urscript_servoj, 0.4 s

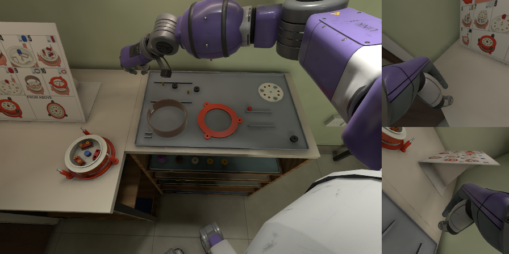R joints 95 39 -92 85 60 -30 -11, 628 -107 103, 41 -13 -90, 46 89 8, 4, tips 15 33 124, 16 60 125, 7 44 74, -10 40 66. L joints 92 67 -83 108 41 -81 93, 511 364 133, 0 0 -100, -71 -71 0, 9, tips 15 -29 124, 15 -64 125, 7 -43 74, -10 -40 66. Torso joints 463. Base. Head -29 60. Camera 130 -33 533, 44 -25 -86, -49 -87 0
servoj([1.6561, 0.6811, -1.6031, 1.4793, 1.0396, -0.5284, -0.1939]) # right
rq_move(244) # right
set_thumb([0.015, 0.033, 0.124]) # right
set_index([0.016, 0.060, 0.125]) # right
set_middle([0.007, 0.044, 0.074]) # right
set_ring([-0.010, 0.040, 0.066]) # right
servoj([1.5980, 1.1638, -1.4550, 1.8828, 0.7128, -1.4067, 1.6236]) # left
rq_move(230) # left
set_thumb([0.015, -0.029, 0.124]) # left
set_index([0.015, -0.064, 0.125]) # left
set_middle([0.007, -0.043, 0.074]) # left
set_ring([-0.010, -0.040, 0.066]) # left
set_torso([0.463])
set_base([0.000, 0.000, 0.0000])
set_head([-0.5097, 1.0408])

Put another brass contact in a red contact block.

servoj([1.6241, 0.7909, -1.6631, 1.3612, 1.4681, -0.3568, -0.6895]) # right
rq_move(243) # right
set_thumb([0.015, 0.033, 0.125]) # right
rq_move(231) # left
set_base([0.000, 0.000, 0.0001])
set_head([-0.5106, 1.0396])
